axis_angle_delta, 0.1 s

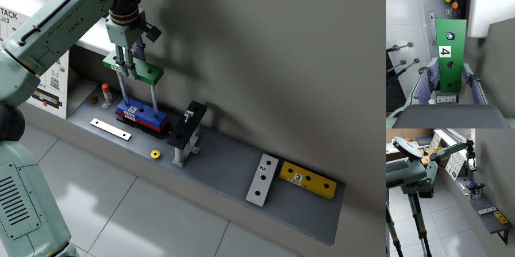R 761 131 275, 5 1 -100, 99 -15 4, 50. Base. Camera 262 -176 806, 54 15 -83, 30 -95 2

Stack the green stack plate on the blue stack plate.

position: -0.1 0.0 -0.6; rotation: 0.37 -0.69 0.63 0.1; gripper: 3.9
base: 0.0 0.0 0.0
